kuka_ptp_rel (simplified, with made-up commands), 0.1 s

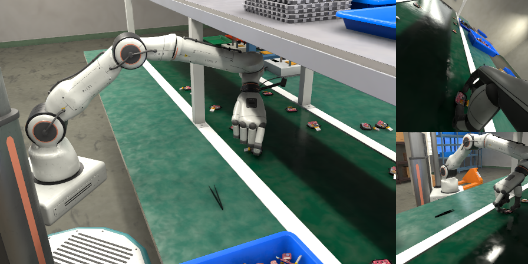R joints 52 47 61 -70 107 82, 352 -610 750, -3 -1 -100, -95 -31 3, 24, tips 23 35 155, 24 98 157, 9 64 89, -15 61 79, -31 59 72. Torso joints 290. Camera -763 -921 1363, 82 38 -43, 41 -91 -3

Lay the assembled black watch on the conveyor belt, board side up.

PTP_REL {A1 0.01, A2 0.16, A3 -0.40, A4 -0.12, A5 0.26, A6 -0.28}
GRIP(25.3)
